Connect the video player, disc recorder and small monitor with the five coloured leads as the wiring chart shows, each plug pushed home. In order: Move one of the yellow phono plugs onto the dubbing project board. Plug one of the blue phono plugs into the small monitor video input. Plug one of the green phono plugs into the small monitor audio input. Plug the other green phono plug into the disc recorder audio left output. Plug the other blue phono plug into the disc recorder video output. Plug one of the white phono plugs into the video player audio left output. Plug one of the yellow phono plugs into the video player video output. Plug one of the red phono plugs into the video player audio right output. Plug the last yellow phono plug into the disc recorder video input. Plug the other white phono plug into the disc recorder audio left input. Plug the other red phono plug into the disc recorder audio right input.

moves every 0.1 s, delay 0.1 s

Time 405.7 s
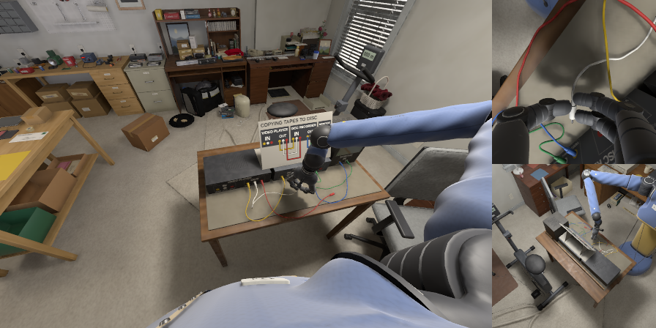C548 R568681373501599514420493559002t500485659i515507660m485512660e662551337

R495504508500473502500
R495505509500473503500t500511493i500491495m500490495
R495504509500473503500
R495504510501473503500t500512492i500490494m500489494e505500494
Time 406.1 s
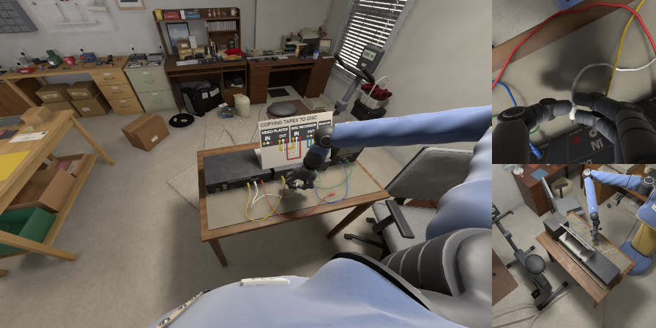C548 R566683377493599512403491521002t500485659i515507661m485512661e664552334

R495504509501474503500
R495504509500475502500
R496503506499481502500t500514492i500489494m500488494
R497501504500488501500
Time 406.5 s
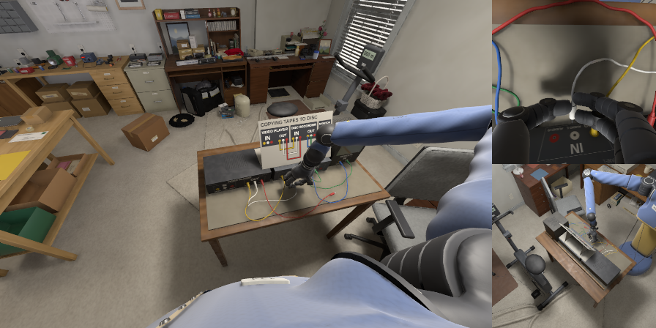C548 R564686381486599508402487482002t500485659i515507661m485512661e664552333

R499499501501494501500t500515491i500488493m500487493
hold
R499499499500500500500t500516490i500487492m500486492
R499499499
